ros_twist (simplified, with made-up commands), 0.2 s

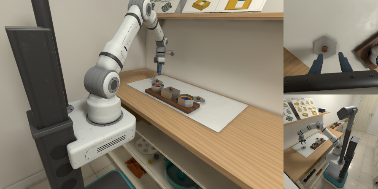R 634 225 100, -1 -1 -100, -58 -81 1, 40. Base. Camera -187 -531 433, 59 68 -43, 77 -64 4

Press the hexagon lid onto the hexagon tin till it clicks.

twist: {linear: {x: 0.038, y: 0.075, z: -0.132}, angular: {x: 0.00, y: -0.01, z: -0.31}}
gripper: {position: 0.040}
cmd_vel: {linear: {x: 0.000, y: 0.000}, angular: {z: 0.00}}
